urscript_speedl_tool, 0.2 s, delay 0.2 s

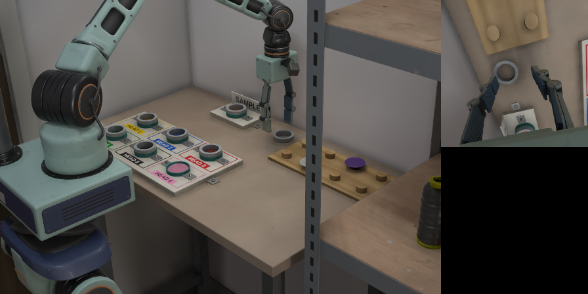R 113 812 1685, 0 100 -1, -76 -1 -66, 68. Base. Camera 876, -2 47 88, 100 5 0

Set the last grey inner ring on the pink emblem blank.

speedl(in_tool([0.000, -0.005, 0.006, 0.00, 0.00, 0.00]), a=5)
rq_move(129)
set_base([0.000, 0.000, 0.00])
